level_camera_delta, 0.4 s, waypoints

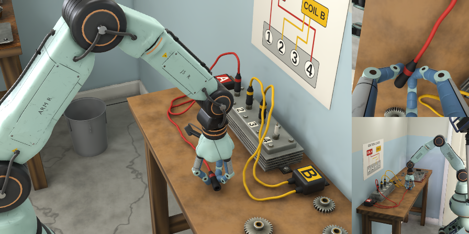R 77 834 925, 4 100 1, 97 -4 25, 9, tips 0 -20 146, 5 7 140, -5 7 140. Base. Camera 859, -2 57 82, 100 3 0

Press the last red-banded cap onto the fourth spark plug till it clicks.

R508443518523529471530t501542467i468477462m526474471 B500500500
